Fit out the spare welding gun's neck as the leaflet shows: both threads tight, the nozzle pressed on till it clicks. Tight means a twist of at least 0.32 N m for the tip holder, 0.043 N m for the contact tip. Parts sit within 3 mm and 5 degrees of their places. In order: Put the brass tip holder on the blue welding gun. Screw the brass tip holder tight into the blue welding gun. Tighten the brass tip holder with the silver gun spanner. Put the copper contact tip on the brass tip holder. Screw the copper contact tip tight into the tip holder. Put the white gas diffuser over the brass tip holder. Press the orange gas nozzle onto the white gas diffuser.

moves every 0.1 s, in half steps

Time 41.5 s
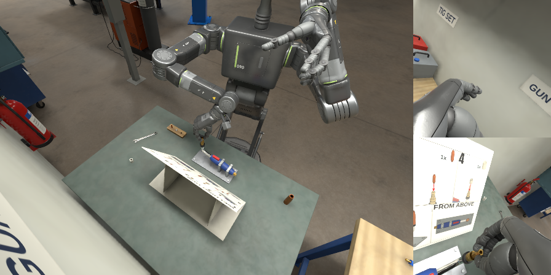C552 R497676387501600500400501494000t513539624i525556625m505550623r490543556l478542551e457610429 L542556347417531454452504588096t515512623i521394624m504394625r487393622l472396602e605607367

R498498504501402502500t501498500i500502500
R500496503498382501500t500497500i500504500m500506501e446448554
R498498504498378501500t501494500i500505500m501512503r500498503l500500503
R500498503498378501500t501495500m501514504r500498506l500499503
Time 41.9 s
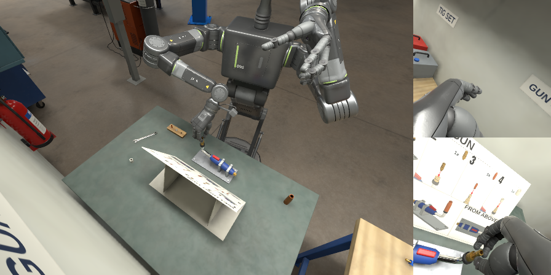C552 R496676388501600500430500429008t513535624i524560625m506555623r490542557l478541552e447601439 L542555348417531454452504588096t515512623i521394624m504394625r487393622l472396602e605607367

R500498503500380500500i499502500m501512503r500500505l501498506e430486589
R500498503500380500500m500503501r500500503
R498496504497392500500m500498500r500500502l500500503e457478576
R498498504497406500500t501499501r500500502l500500502
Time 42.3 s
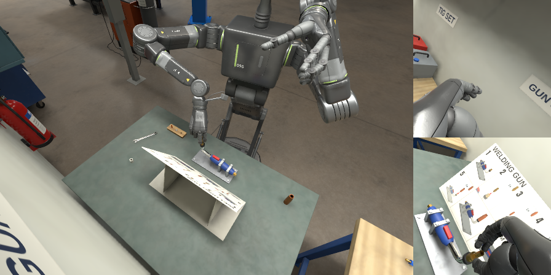C552 R496676388500600501504501400016t514532624i524562625m506564626r490541562l479540557e435597455 L541555348417531454452504588096t515512623i521394624m504394625r487393622l472396602e605607367

R500498503499418498500r500500502
R500496500502428499500r500500502
R499496498500442500500l500500501
R499496496499452498500r500499501e503492498
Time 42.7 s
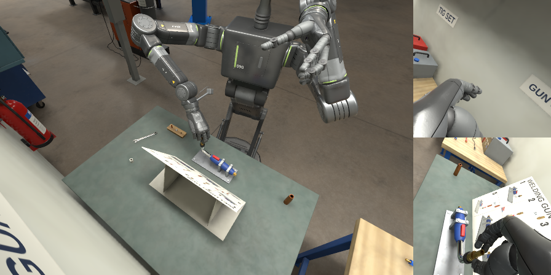C552 R496676388500600500552500415016t515531625i523562625m506562625r490541565l478539559e436590458 L541555348417531454452504588096t515512623i521394624m504394625r487393622l472396602e605607367

R499498498499454498500r500499501e488538504
R500498500500452500500e479566509
R500500503498442501500e481592505
R498498501498428501500e488602497 Le502500499
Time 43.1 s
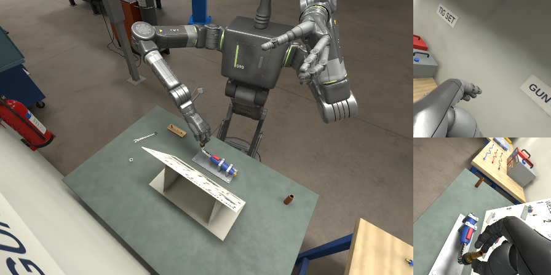C552 R496676387500600500578500437016t515531625i523562625m506562625r490540566l478540559e433601459 L541555348417531454452504588096t515512623i521394624m504394625r487393622l472396602e605607367

R498498501500418500500e504598479
R501498502500404500500
R503500500500392500500
R504500499498382501500e557520414
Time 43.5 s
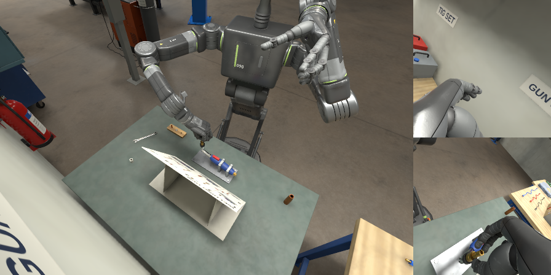C552 R495676388501600500600500497016t515531625i523562625m506562625r490540566l478540559e436616452 L541555348417531454452504588096t515512623i521394624m504394625r487393622l472396602e605607367

R504498499498380501500t500503500i500498500m500498500
R502496499498380501500t500506500i500495500m500495500e574498413
R503498500500380503500t500506500i500495500m500495500
R503498500498378504500t500506500i500495500m500495500e580488427
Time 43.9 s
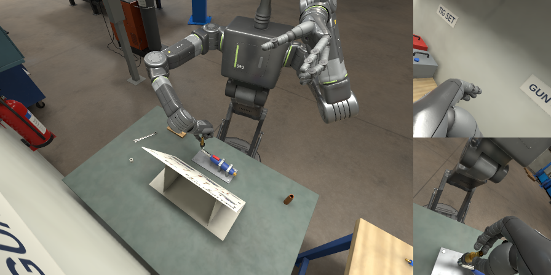C552 R496676387502600500570499572007t515536625i524558626m506558625r490540566l478540560e450617435 L541555348417531454452504588096t515512623i521394624m504394625r487393622l472396602e605607367

R501500502498382504500i500495500m500495500e572480440
R500498500501416504500t500501499i500494500m500495500
R498496501501460504500t500505499i500498500m500499500
R498498501t500510497i499497498m500499498l501500499
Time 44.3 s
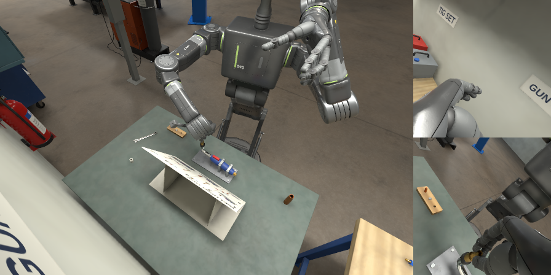C552 R496676387501600501519499598003t516536625i524555627m506553626r490540566l478540559e460615427 L542555348417531454452504588096t515512623i521394624m504394625r487393622l472396602e605607367

Rt500514496i498495497m500497498r500500497l501500497
Rt501514495i498494497
R500498503498516501500m499496498r500500497l501500497e492496506
R498498504498560501500t501511497i499494498r500500497
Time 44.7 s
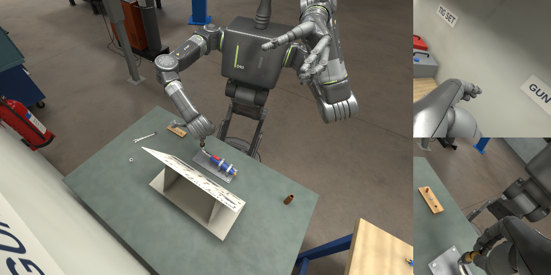C552 R496676387501600500522500598001t515539625i524555626m506554625r490540563l479540556e460614427 L542556348417531454452504588096t515512623i521394624m504394625r487393622l472396602e605607367

R498498504500598500500t501510497m500497498l500500498e446506541
R498498507500618497500t502511497r500500497l500500498
R499498506500620497500t502513496m500497499l500500498e423502574
R499498506499622498500t502514495i498494498r500501497l500501498
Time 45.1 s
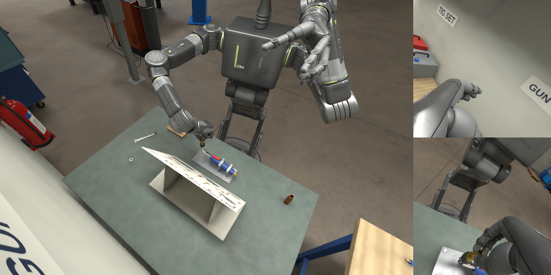C552 R496676387500600500582500558000t514539625i524554625m506553624r490540559l479540554e447615438 L541555348417531454452504588096t515512623i521394624m504394625r487393622l472396602e605607367

R499498506500622500500l500501498e428490587
R502498506499622498500
R502498506500616497500m500496498r500501499l500501499e449468579
R504498505500600497500e468454560
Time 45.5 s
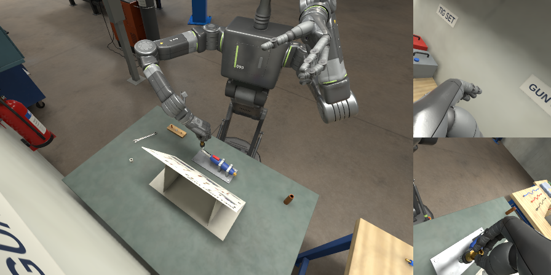C552 R495676387500600500598500478000t513540624i524555626m506553625r490541557l478541552e434612455 L541555348417531454452504588096t515512623i521394624m504394625r487393622l472396602e605607367

R502498503499584498500
R504498502499576498500r499501499e494442522
R504498502499568498500
R504496502500558500500e514436495
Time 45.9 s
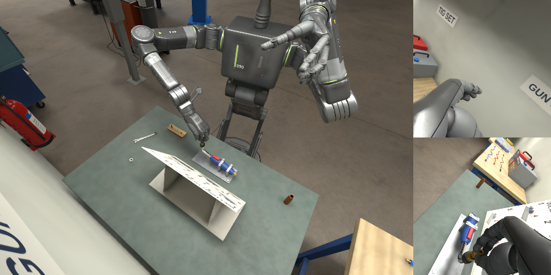C552 R495676388500600500572500431000t513540624i524555626m506553624r490542556l478542551e432601460 L541555348417531454452504588096t515512623i521394624m504394625r487393622l472396602e605607367

R505498504500554500500
R505498504500554500500
R505498504502562499500
R504498502502570499500
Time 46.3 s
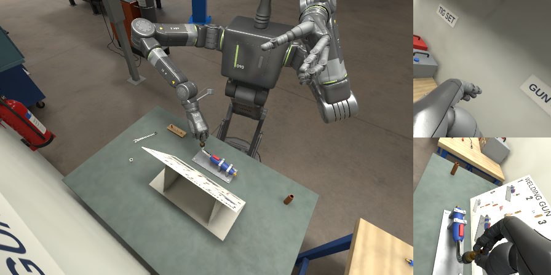C552 R495676388500600500541500409000t513540624i524555626m506553624r490542556l478542551e433596460 L541555348417531454452504588096t515512623i521394624m504394625r487393622l472396602e605607367

R504498502500578500500e506528478
R506498501500590500500
R504498499500608500500e541520428
R504498499500618500500
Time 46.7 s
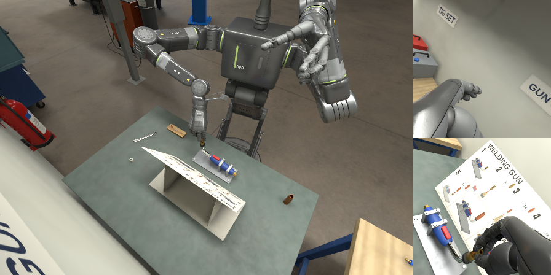C552 R496676388501600500480500402000t513540624i524555626m506553624r490542556l478542551e437601452 L541555348417531454452504588096t515512623i521394624m504394625r487393622l472396602e605607367

R504498499500620500500e567518406
R503498498503622500500
R502498499503622500500t503512496i499494498m500497499r500501499l500500499
R502502499503624500500t501505498i500498499m500500501l500500499
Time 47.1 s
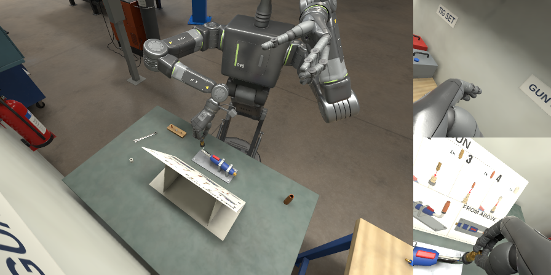C552 R496676388501600500414501449000t513540624i524554626m506550623r490542556l478542551e450606435 L541556348417531454452504588096t515512623i521394624m504394625r487393622l472396602e605607367

R500500500503618500500t501500500i500501500m500503501r500499500l500500501e568516443
R500500500501556502500t501499500i500502500m500504501r500499501l500500501
R500500503501466502500t501499500i500503500m500505502
R498500504500402500500t501498500i500503500m500506502e455468540
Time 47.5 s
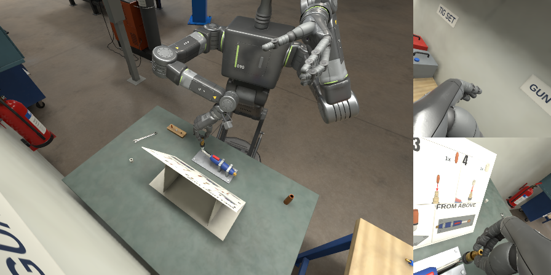C552 R497676387500600499402500483000t513538624i524557626m505550622r490542557l478542552e456607430 L542555348417531454452504588096t515512623i521394624m504394625r487393622l472396602e605607367

R497498502500382500500t500496500i500504500m501508502
R497498502500378500500t501494500i499505500m501514503r500500502l501498502
R500498503500378500500t501495500m501515504r500499506l501499502e424482585
R499498506501380502500i500502500m501508502l501498505
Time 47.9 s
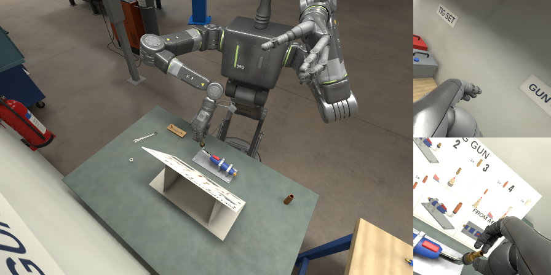C552 R496676387501600500445501416015t514533624i523562626m506563625r490541559l478540553e443601443 L541555348417531454452504588096t515512623i521394624m504394625r487393622l472396602e605607367

R499498506498380501500m500500501e441480591
R499498506498388501500m500497500r500500502l500500503
R498498504500402500500r500500502l500500502
R498496501500414500500r500500502
